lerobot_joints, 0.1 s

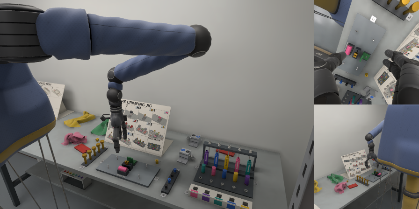R joints 86 39 -119 129 -69 -20 153, 484 -194 945, -4 -4 -100, 92 40 -5, 107, tips 0 -69 177, 15 61 178, -15 60 178. Torso joints 916. Base. Camera -277 -783 1543, 83 40 -38, 42 -91 -3
{"j1.pos": 86.0, "j2.pos": 39.4, "j3.pos": -119.0, "j4.pos": 128.6, "j5.pos": -69.3, "j6.pos": -19.6, "j7.pos": 152.9, "grip.pos": 70, "thumb_x.pos": 0.0, "thumb_y.pos": -69.4, "thumb_z.pos": 176.8, "index_x.pos": 15.2, "index_y.pos": 60.6, "index_z.pos": 178.0, "middle_x.pos": -15.2, "middle_y.pos": 60.0, "middle_z.pos": 178.0, "t1.pos": 915.8, "forward.pos": 0.0, "left.pos": 0.0, "turn_left.pos": 0.0}

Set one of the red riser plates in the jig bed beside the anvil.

{"j1.pos": 86.5, "j2.pos": 33.7, "j3.pos": -118.7, "j4.pos": 128.4, "j5.pos": -70.3, "j6.pos": -19.8, "j7.pos": 142.3, "grip.pos": 59, "thumb_x.pos": 0.0, "thumb_y.pos": -61.4, "thumb_z.pos": 176.8, "index_x.pos": 15.2, "index_y.pos": 48.6, "index_z.pos": 178.0, "middle_x.pos": -15.2, "middle_y.pos": 48.1, "middle_z.pos": 178.0, "t1.pos": 916.2, "forward.pos": 0.0, "left.pos": 0.0, "turn_left.pos": 0.0}
